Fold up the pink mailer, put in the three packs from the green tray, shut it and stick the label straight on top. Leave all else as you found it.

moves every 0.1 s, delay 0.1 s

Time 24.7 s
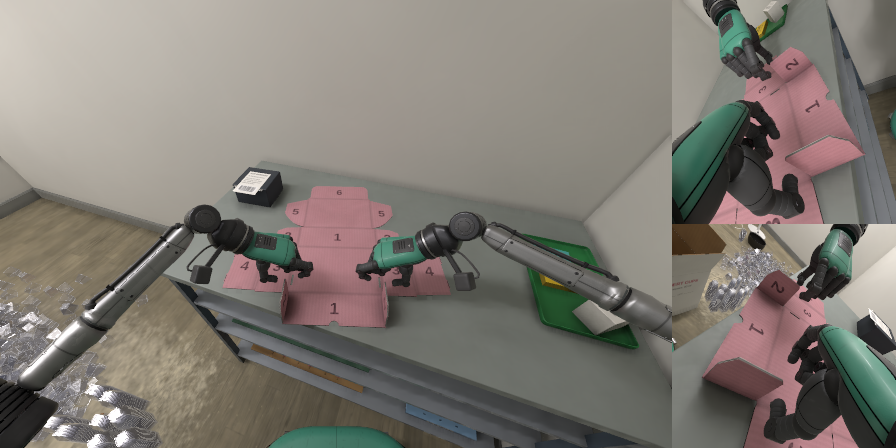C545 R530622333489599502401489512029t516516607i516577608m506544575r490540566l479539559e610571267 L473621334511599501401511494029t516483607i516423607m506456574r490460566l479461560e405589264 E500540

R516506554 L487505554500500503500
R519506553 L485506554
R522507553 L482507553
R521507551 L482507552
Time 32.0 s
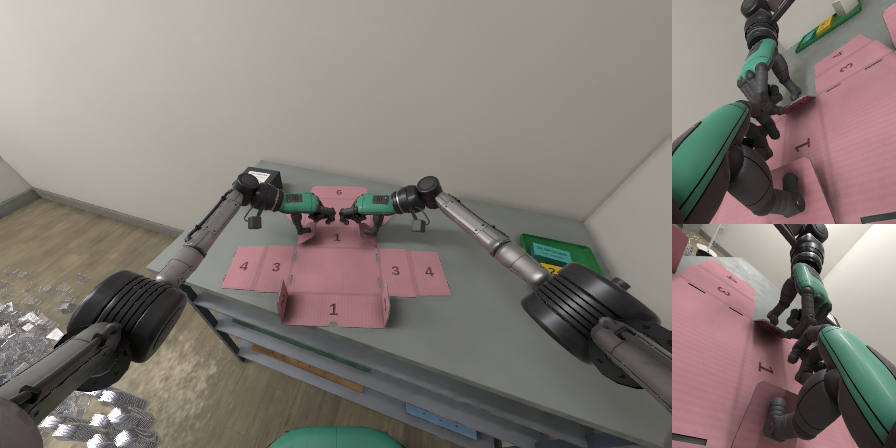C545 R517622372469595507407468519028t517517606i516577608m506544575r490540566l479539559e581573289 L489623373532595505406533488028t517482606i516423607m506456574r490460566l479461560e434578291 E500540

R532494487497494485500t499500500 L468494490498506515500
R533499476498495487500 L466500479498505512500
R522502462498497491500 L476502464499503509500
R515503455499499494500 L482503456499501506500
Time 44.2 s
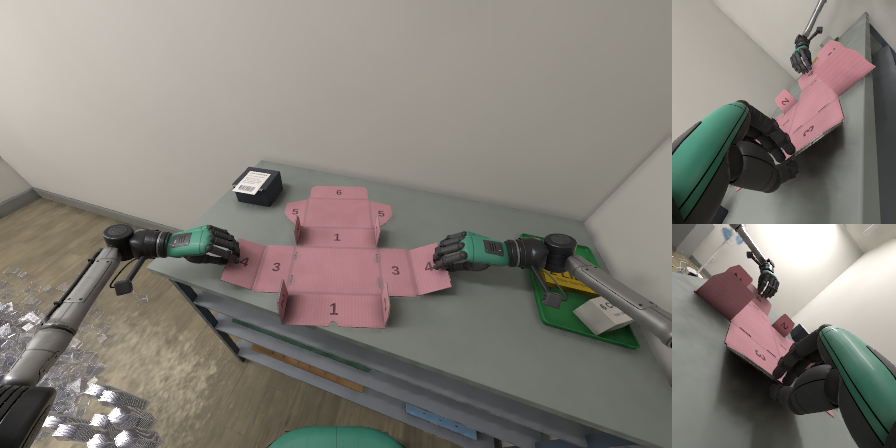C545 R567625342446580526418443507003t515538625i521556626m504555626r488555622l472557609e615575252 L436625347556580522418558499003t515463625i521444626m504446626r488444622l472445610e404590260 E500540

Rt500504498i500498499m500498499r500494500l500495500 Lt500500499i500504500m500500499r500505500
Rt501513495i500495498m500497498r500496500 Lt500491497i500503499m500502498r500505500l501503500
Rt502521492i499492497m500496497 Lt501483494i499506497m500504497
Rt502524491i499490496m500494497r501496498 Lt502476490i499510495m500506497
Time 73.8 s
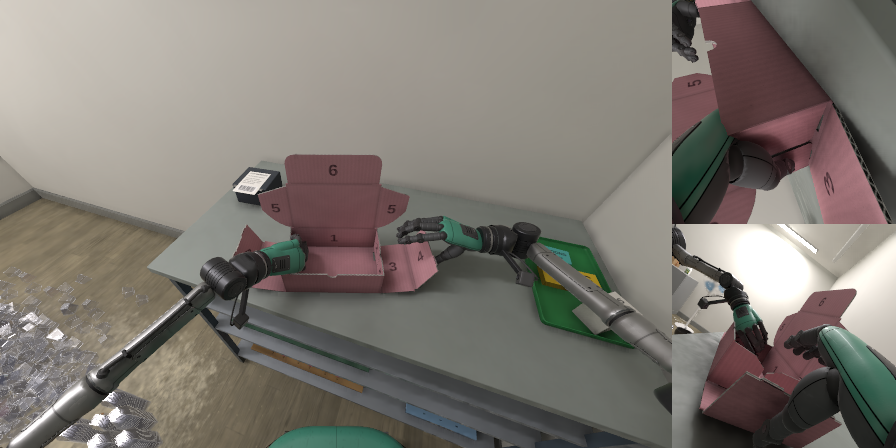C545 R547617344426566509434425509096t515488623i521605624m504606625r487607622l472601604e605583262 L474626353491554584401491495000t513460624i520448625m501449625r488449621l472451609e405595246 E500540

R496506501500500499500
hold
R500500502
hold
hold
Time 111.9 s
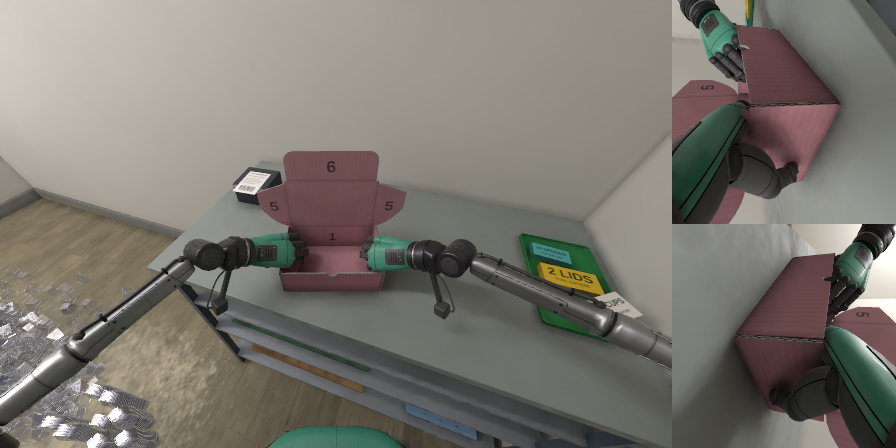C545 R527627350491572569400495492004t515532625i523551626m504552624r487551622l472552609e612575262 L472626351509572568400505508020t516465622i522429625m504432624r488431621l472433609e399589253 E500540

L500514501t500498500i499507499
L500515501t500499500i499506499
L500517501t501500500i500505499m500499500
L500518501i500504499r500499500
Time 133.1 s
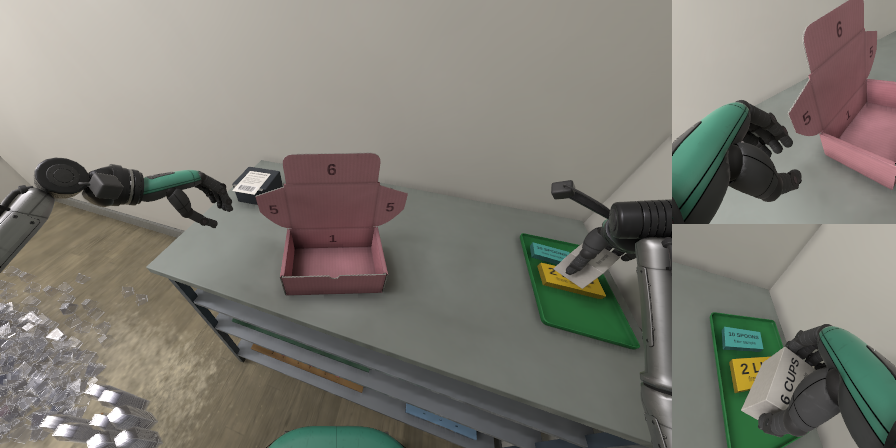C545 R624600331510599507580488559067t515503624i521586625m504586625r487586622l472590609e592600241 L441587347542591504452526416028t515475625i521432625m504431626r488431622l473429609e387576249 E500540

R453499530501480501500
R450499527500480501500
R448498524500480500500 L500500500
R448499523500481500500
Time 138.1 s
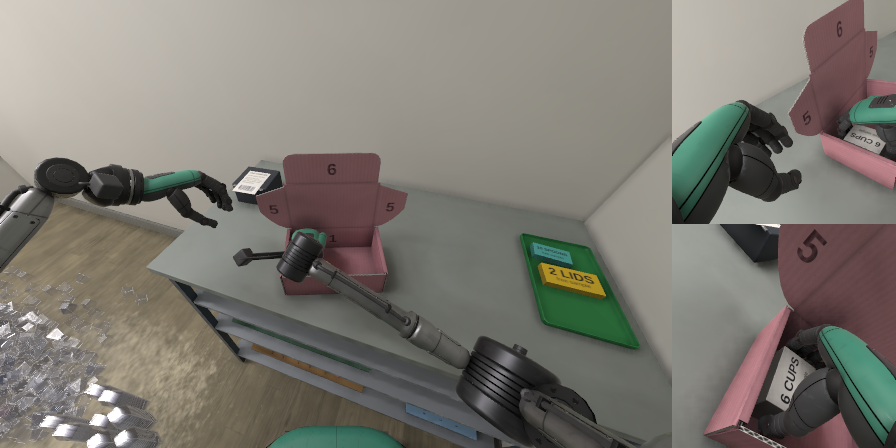C545 R484625346500599512497488599077t515499624i521591625m504591626r487591622l473593608e558597272 L441587347542591504452526416028t515475625i521432625m504431626r488431622l473429609e387576249 E500540

Rt500498500
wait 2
Rt500501500
R500499500
hold
R500498500
hold
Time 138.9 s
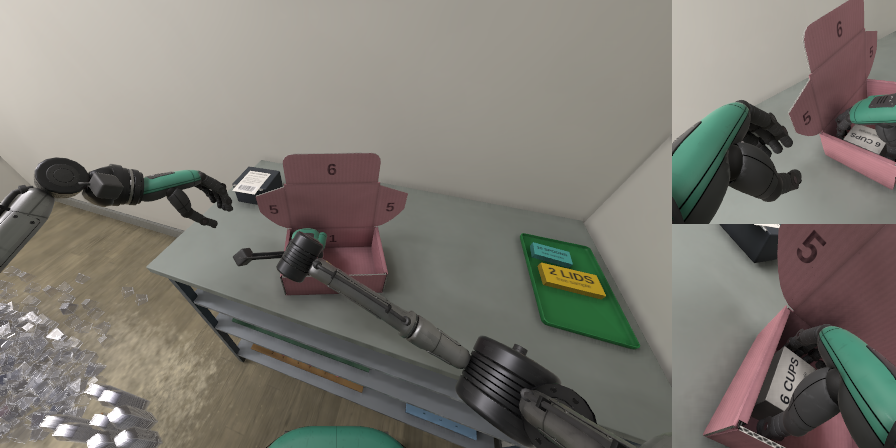C545 R484625346500599512497488599084t515497624i521596625m504597626r487597622l473594607e558597272 L441587347542591504452526416028t515475625i521432625m504431626r488431622l473429609e387576249 E500540

R500486500e501495506
R500465500e499491512
R500447498
R500442494
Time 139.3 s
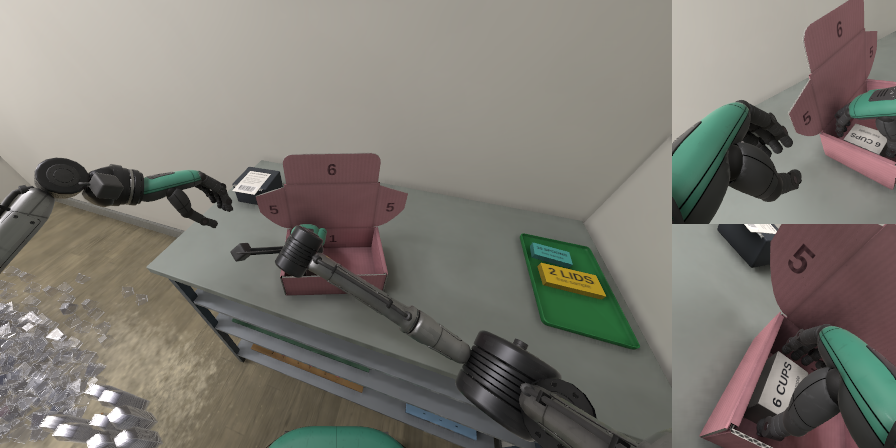C545 R484619346499599513497487599084t515497624i521596625m504597626r487597622l473594607e558595274 L441587347542591504452526416028t515475625i521432625m504431626r488431622l473429609e387576249 E500540

R513453492
R534474492
R553492494
R559499494e548505485
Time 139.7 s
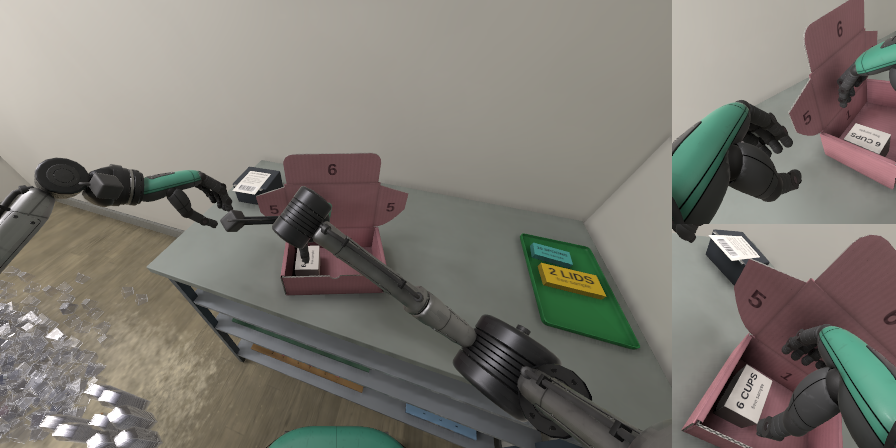C545 R492600342499599513497487599084t515497624i521596625m504597626r487597622l473594607e564594276 L441587347542591504452526416028t515475625i521432625m504431626r488431622l473429609e388576249 E500540

R560500494e549502482
R559499494e548499479
R558499494e547497476
R558498494499500500500
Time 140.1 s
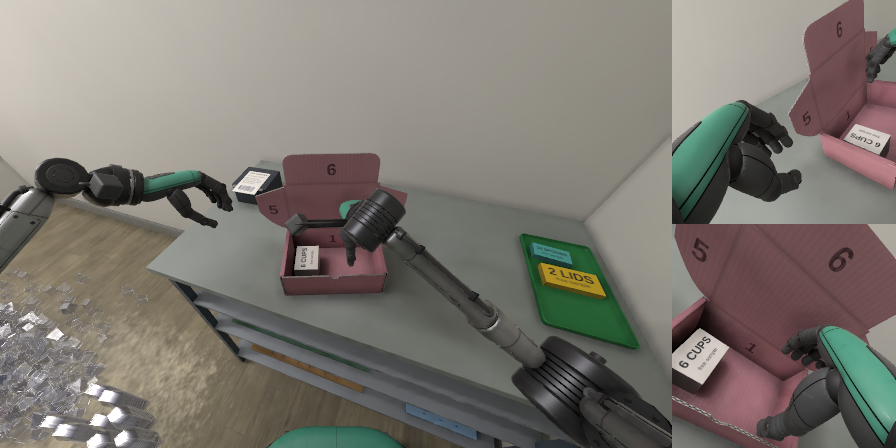C545 R513600340499599513497487599084t515497624i521596625m504597626r487597622l473594607e579595270 L441587347542591504452526416028t515475625i521432625m504431626r488431622l473429609e387576249 E500540

R558499493
R559499494
R557500499t500506500i500494500m500495500r500495500l500496502
R555501508499502499500m500490500
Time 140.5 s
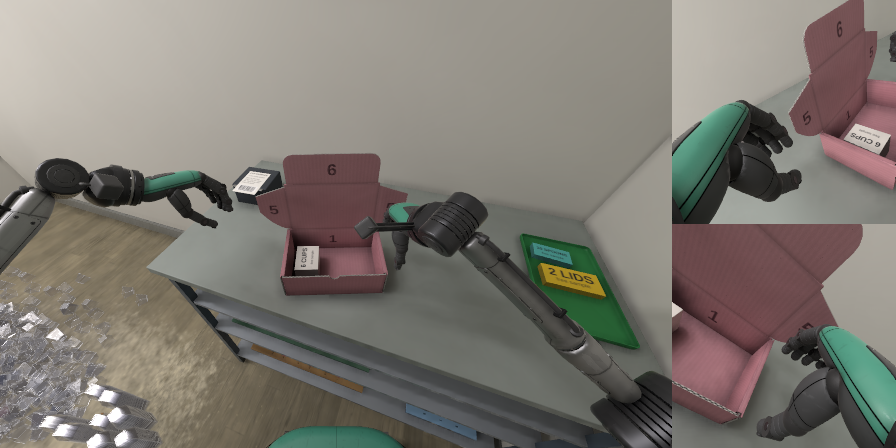C545 R539600337499599512497488599083t515498624i521596625m504597626r487597622l473594608e601590255 L441587347542591504452526416028t515475625i521432625m504431626r488431622l473429609e387576249 E500540

R551503518499504499500t500506500i500494500m500496500r500495500
R548505528499506500500t500505500i500495500m500495500r500495500
R547506530499507500500t500504500i500497500m500500499
R549506525499507500500t500509500i500495500m500497499r500497500
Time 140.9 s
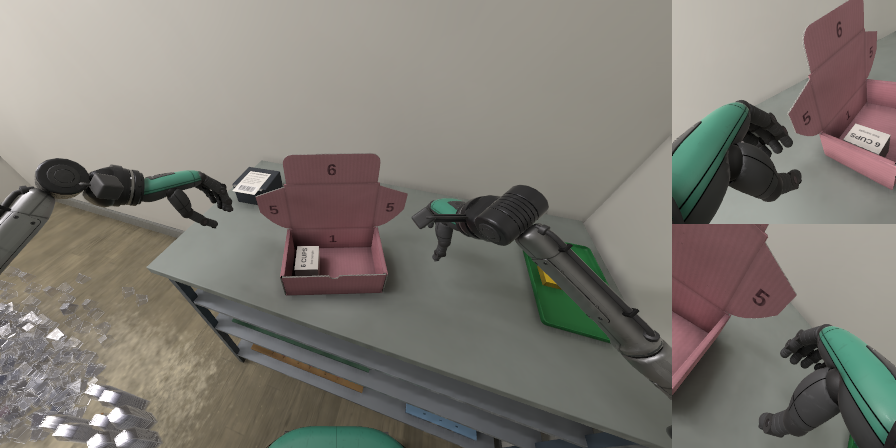C545 R559601345500599511502489599068t515505624i521588625m504589626r487590622l473590609e608585252 L441587347542591504452526416028t515475625i521432625m504431626r488431622l473429609e387576249 E500540

R551507513499507500500t500501500i500499500m500499500
R554508498499508500500m500498500
R556508492499509500500
R557508495499509500500
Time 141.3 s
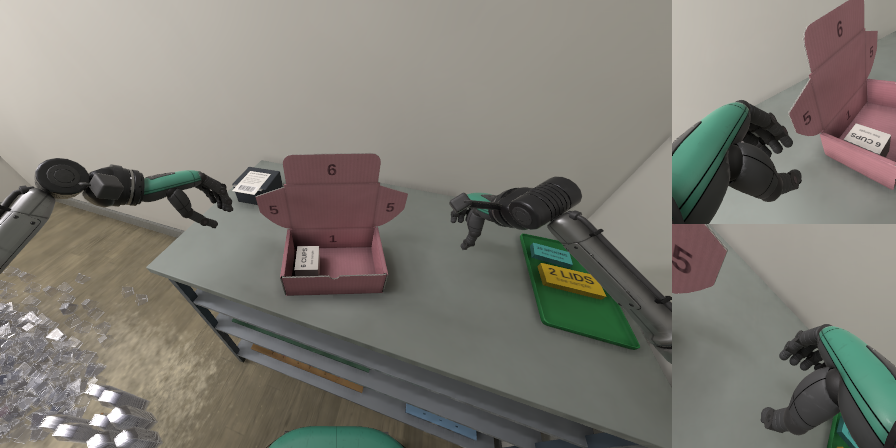C545 R578603349500600509511491599063t515508624i521586625m504588625r487588622l473590609e612582247 L441587347542591504452526416028t515475625i521432625m504431626r488431622l473429609e387576249 E500540

R557508502499509500500
R557509506499509500500e510489492
R557508509499509499500
R557508511499509499500
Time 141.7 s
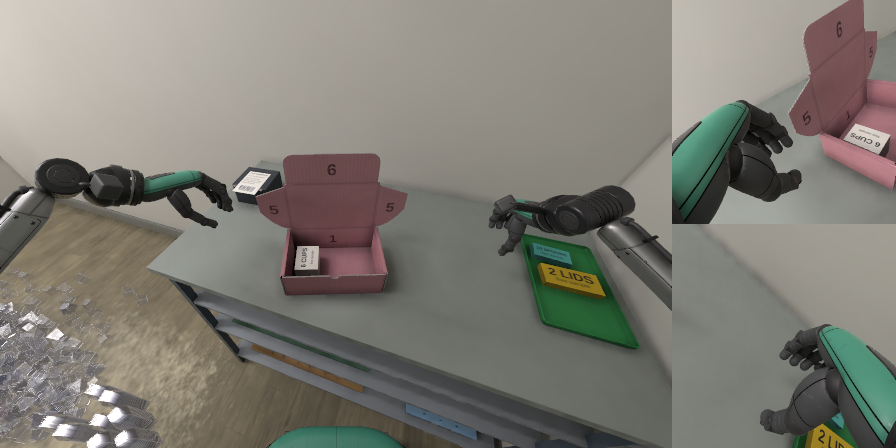C545 R603607349501600508525492597064t515507624i521586625m504587625r487588622l473590609e618576240 L441587347542591504452526416028t515475625i521432625m504431626r488431622l473429609e387576249 E500540

R557507513499508500500
R557507514499508500500
R557507514499508500500
R556508513499508499500
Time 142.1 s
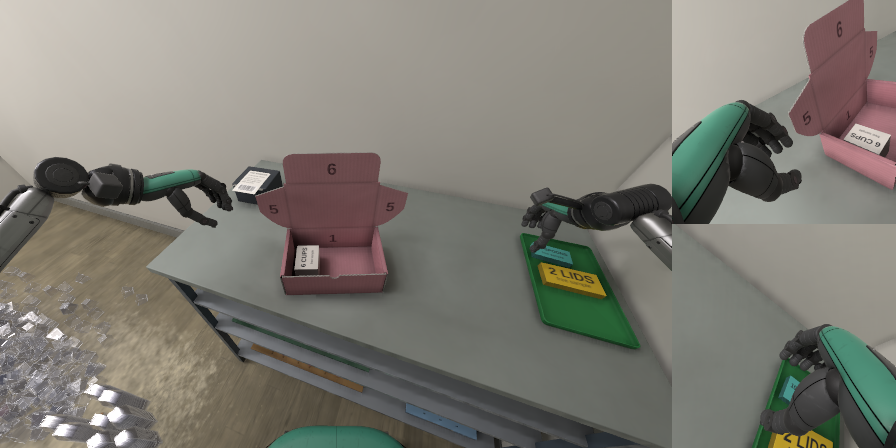C545 R626610354501600506535494593064t515507624i521586625m504587625r487588622l473590609e618574245 L441587347542591504452526416028t515475625i521432625m504431626r488431622l473429609e387576249 E500540

R544506510499507499500
R523503506
hold
R499500500
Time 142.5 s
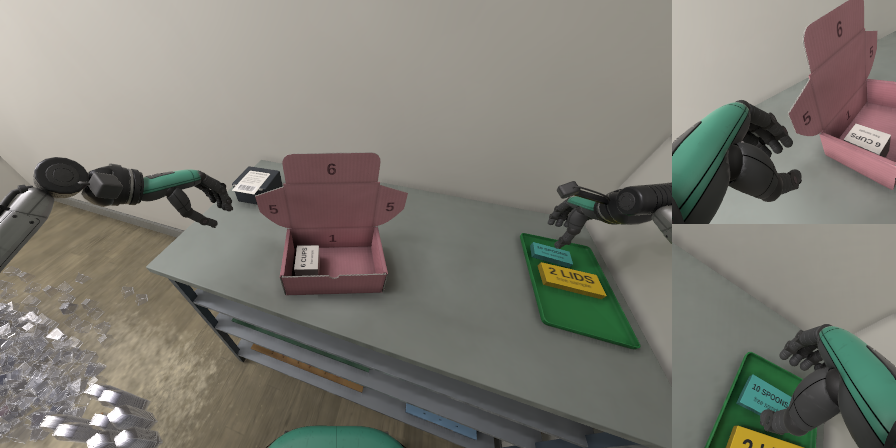C545 R641612357502600504542495590064t515507624i521586625m504587625r487588622l473590609e617574249 L441587347542591504452526416028t515475625i521432625m504431626r488431622l473429609e387576249 E500540

hold
R500502500t500503500i500497500m500497500r500497500l500497500
R500516501500499500500t500504500i500498500m500499500r500496500l500496500
R499530501t500509500i500495500m500498500
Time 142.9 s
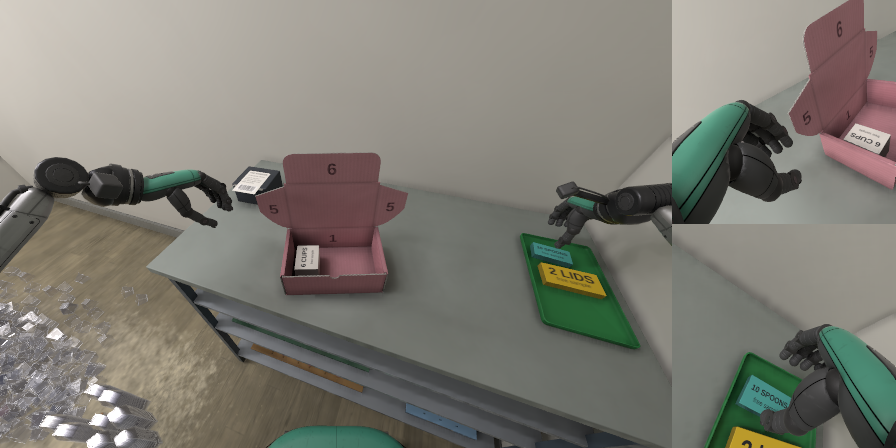C545 R641613358502600505542495590062t515508624i521585625m504585625r487587622l473587609e617574250 L441587347542591504452526416028t515475625i521432625m504431626r488431622l473429609e387576249 E500540

R499534501500499500500t500501500i500499500
R500528500m500498500
R500524500t500497500
R499521500
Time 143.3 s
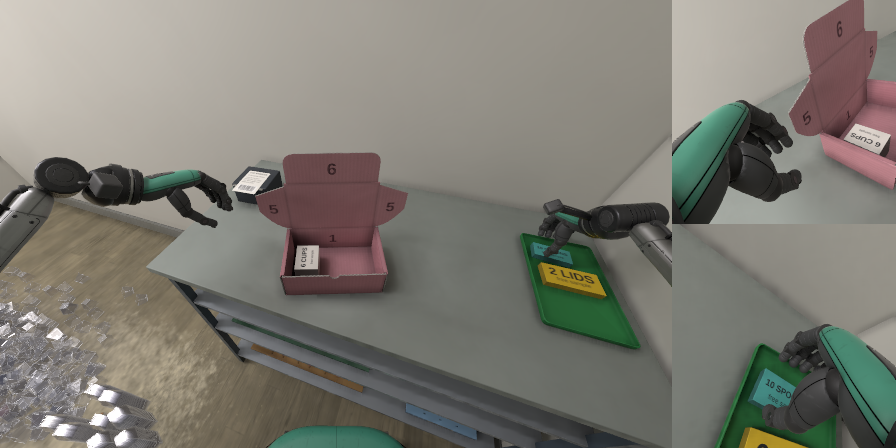C545 R641625358502600504541495591057t515511624i521583625m504584625r487584622l473585609e614578250 L441587347542591504452526416028t515475625i521432625m504431626r488431622l473429609e387576249 E500540

R499513500
hold
hold
Rt500505500i500495500m500495500r500495500l500495500
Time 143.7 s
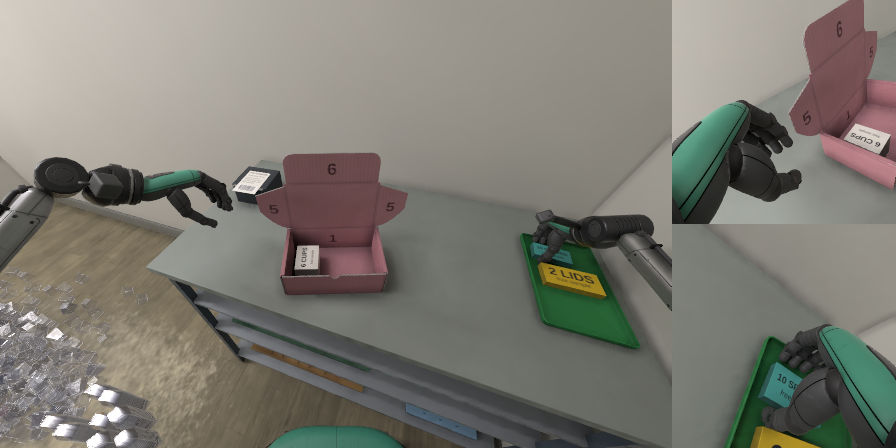C545 R641629358502600505541495591058t515510624i521583625m504583625r487584622l473586609e614579250 L441587347542591504452526416028t515475625i521432625m504431626r488431622l473429609e387576249 E500540

hold
Rt500505500i500495500m500495500r500495500l500495500
Rt500505500i500495500m500495500r500495500l500495500
Rt500505500i500495500m500495500r500495500l500495500
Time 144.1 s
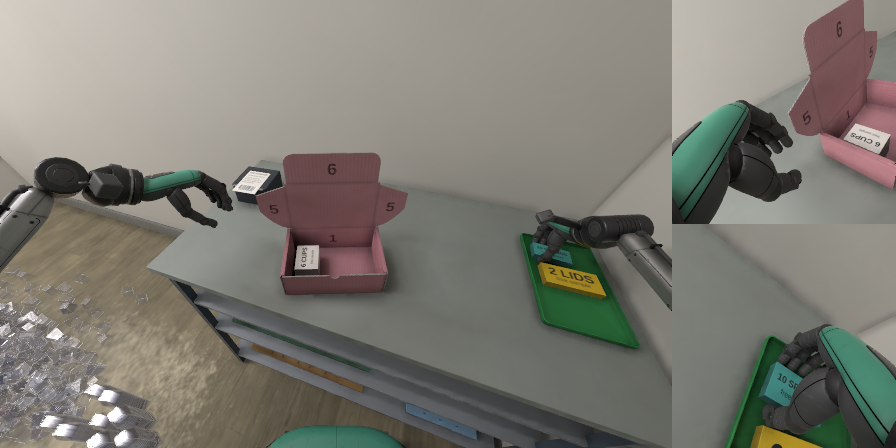C545 R641629358502600504541495591049t515513624i521578625m504577625r487578622l473579609e614579250 L441587347542591504452526416028t515475625i521432625m504431626r488431622l473429609e387576249 E500540

Ri500495500m500495500r500495500l500495500
Rt500505500i500495500m500496500r500495500l500495500
Rt500505500i500495500m500495500r500495500l500495500
Rt501500500i500498500m500501500r500495500l500495500
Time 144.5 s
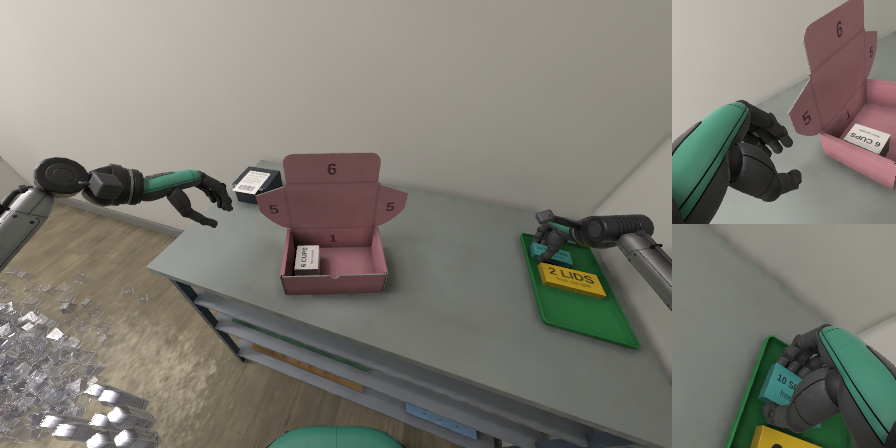C545 R641629358502600504541495591042t515515624i521572625m504572625r487572622l473573609e614579250 L441587347542591504452526416028t515475625i521432625m504431626r488431622l473429609e387576249 E500540

Rt501505500m500501500l500497500
Rt501510499i500498500m500500499r500499500
Rt501514498i500496499m500497499r500498499
hold
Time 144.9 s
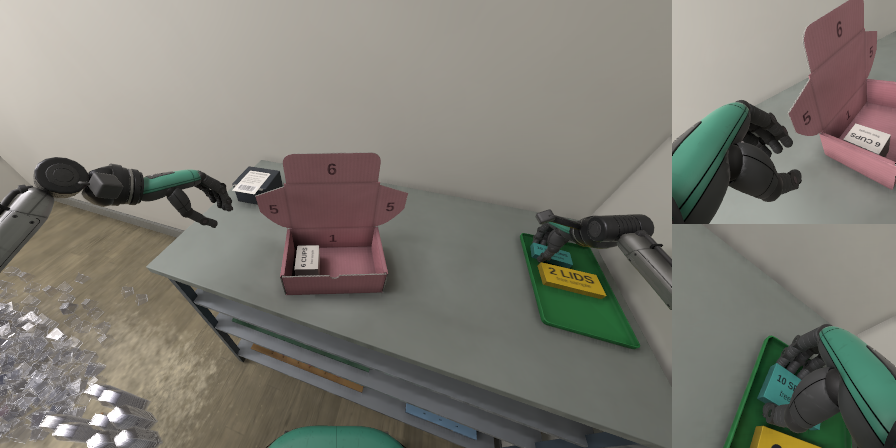C545 R641629358502600504541495591041t515516624i521572626m504573625r487572622l473570609e614579250 L441587347542591504452526416028t515475625i521432625m504431626r488431622l473429609e387576249 E500540

Rt500513498i500493499m500496500l500498500
hold
Rr501498500
hold
R500499500
R500484500
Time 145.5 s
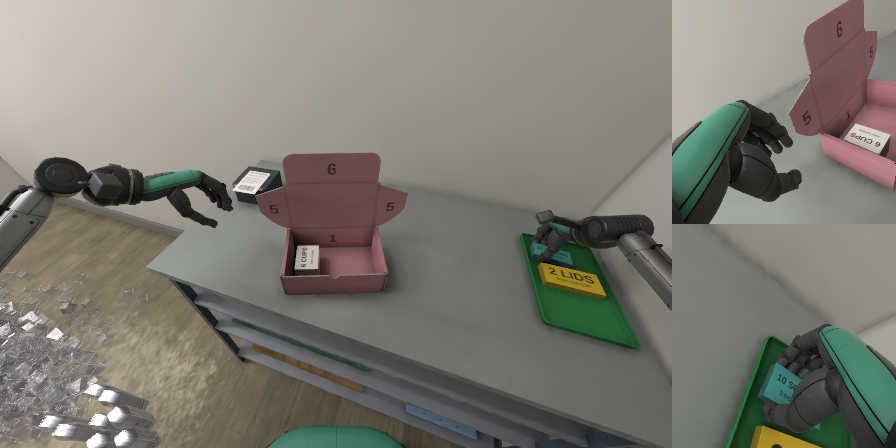C545 R641629358502600505541495591040t515517624i521572626m504572625r488571622l473568609e614579250 L441587347542591504452526416028t515475625i521432625m504431626r488431622l473429609e387576249 E500540

R501466500
R501449501
R497447500500499500500
R484457496500497500500
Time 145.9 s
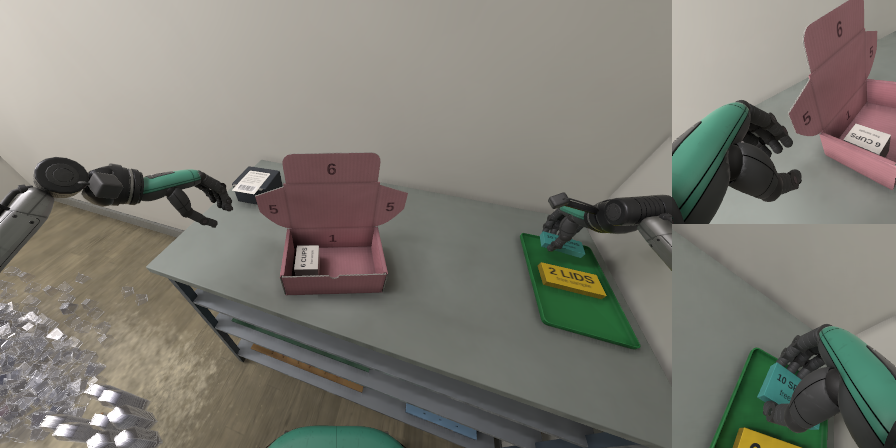C545 R641615358502600505541495591040t515517624i521572626m504572625r488572622l473568609e616576250 L441587347542591504452526416028t515475625i521432625m504431626r488431622l473429609e387576249 E500540

R470474492500496500500
R455489489500494501500e505498486
R448495488500493501500
R444498486499492500500
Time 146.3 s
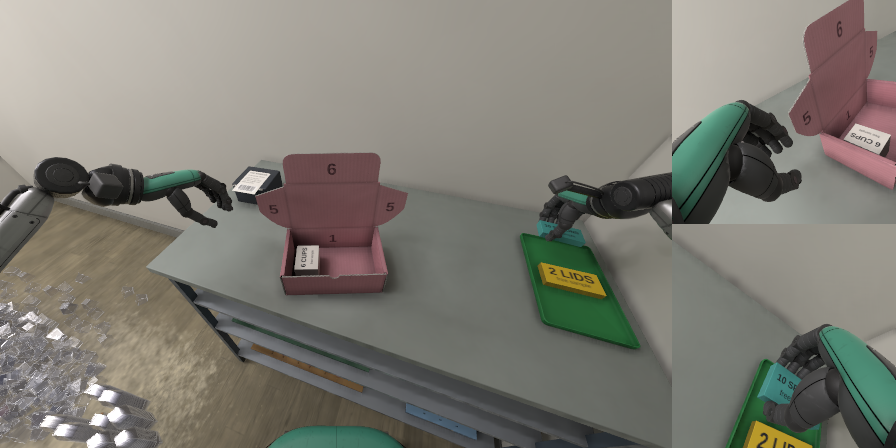C545 R625606354502600506534494594040t515517624i521572626m504572625r488572622l473568609e619573245 L441587347542591504452526416028t515475625i521432625m504431626r488431622l473429609e387576249 E500540

R444499486499492500500
R444499487500492501500
R444500487500492501500t498513498r500497499
R444499487500492501500
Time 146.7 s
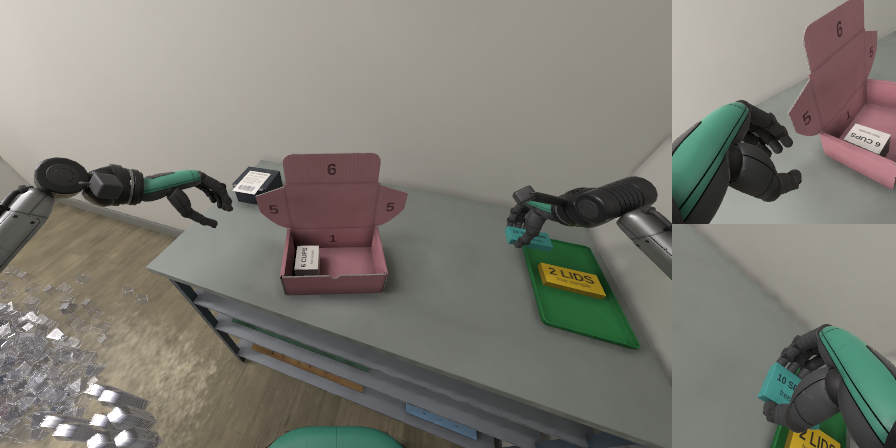C545 R602605349502600506524494597040t515517624i521572626m504572625r488572622l473568609e618576242 L441587347542591504452526416028t515475625i521432625m504431626r488431622l473429609e387576249 E500540

R445498489499492500500
R444498494499492500500
R444499501500491501500
R444499504500491501500
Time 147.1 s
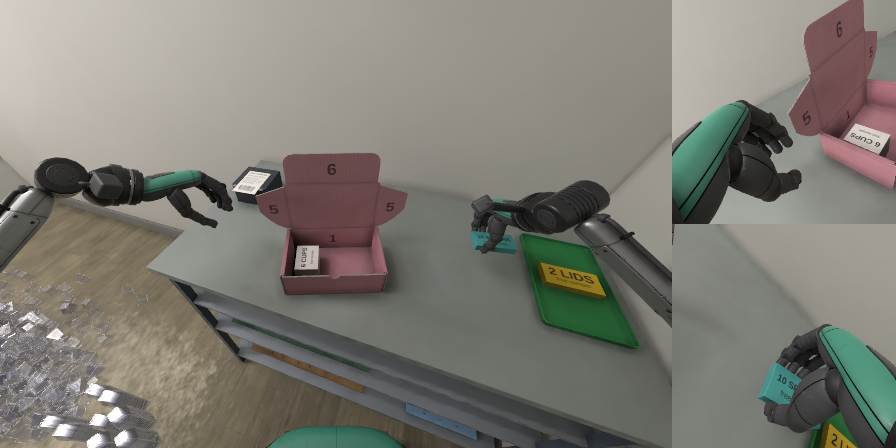C545 R583605347501600505514495599040t514517624i521572626m504572625r488572622l473568609e616579244 L441587347542591504452526416028t515475625i521432625m504431626r488431622l473429609e387576249 E500540

R446498503500492500500
R448498491500493500500
R450498478500493501500
R452499470500493501500t500513499r500498499
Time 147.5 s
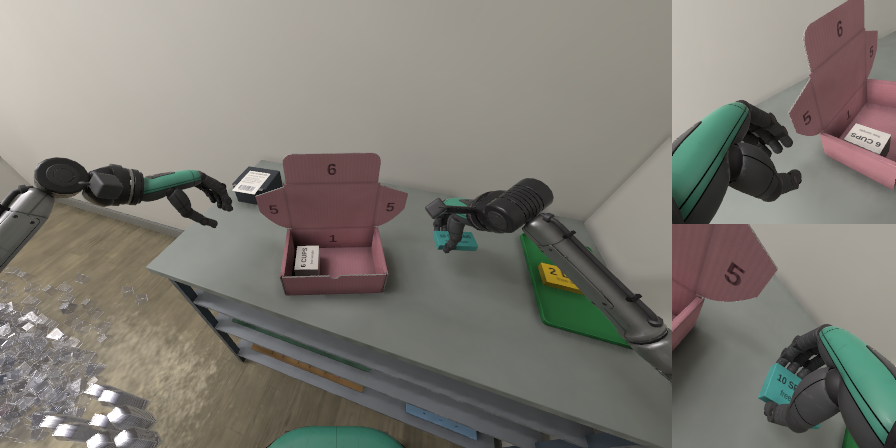C545 R559604344500600505502495600040t514517624i521572626m504572625r488572622l473568609e607585252 L441587347542591504452526416028t515475625i521432625m504431626r488431622l473429609e387576249 E500540

R452499473500494500500
R449500486
R445501501
R443501509
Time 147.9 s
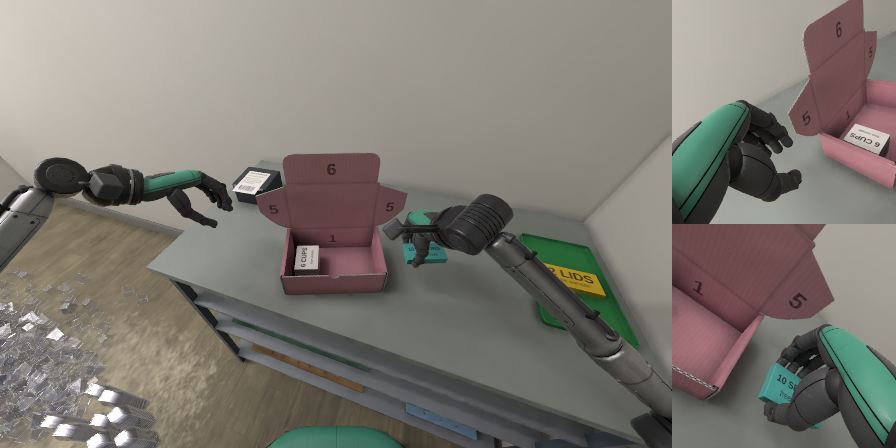C545 R538605338500600505497495600040t514517625i521572626m504572625r487572621l473568609e598591258 L441587347542591504452526416028t515475625i521432625m504431626r488431622l473429609e387576249 E500540

R443501510
R444501509e459505528
R444501508
R444501508
